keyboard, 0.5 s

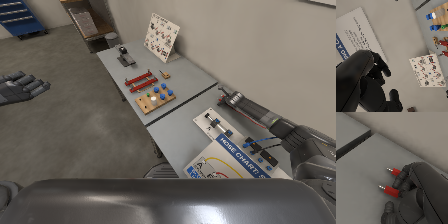R 385 645 511, -21 95 22, 71 -1 70, 16, tips 17 25 106, 17 69 108, 6 43 74, -10 40 66, -21 39 60. L -449 273 305, 1 27 96, -100 5 0, 16, tips 17 -26 106, 17 -69 108, 6 -44 74, -10 -40 66, -21 -39 60. Base. Head 0 56. Camera 641, 0 83 55, 100 0 0

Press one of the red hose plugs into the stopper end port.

R> x7 thumb 0 5 0 index 0 -5 0 middle 0 1 0 L> x1
